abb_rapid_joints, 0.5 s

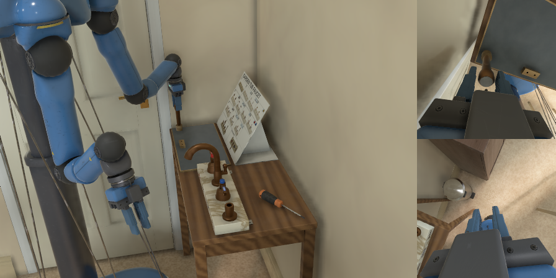R joints 40 -10 139 0 -107 0, 330 -426 271, 29 -24 -93, -64 -77 0, 24. L joints 72 16 86 0 -102 -45, 225 648 136, 0 0 -100, 44 -90 0, 39. Torso joints 824. Base. Camera 654 -1325 1009, -13 88 -47, 99 12 -6
T_ROB_R: MoveAbsJ [40.0,-9.9,139.5,0.0,-107.4,-0.1], vmax, fine, tool0;
T_ROB_R: g_MoveTo 23.7;
T_ROB_L: MoveAbsJ [71.6,16.4,85.6,0.2,-102.0,-45.4], vmax, fine, tool0;
T_ROB_L: g_MoveTo 39.5;
Set_torso [823.5];
Set_base [0.0,0.0,0.0];

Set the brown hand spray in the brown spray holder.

T_ROB_R: MoveAbsJ [40.1,-9.9,139.4,0.0,-107.4,-0.1], vmax, fine, tool0;
T_ROB_L: g_MoveTo 0.5;
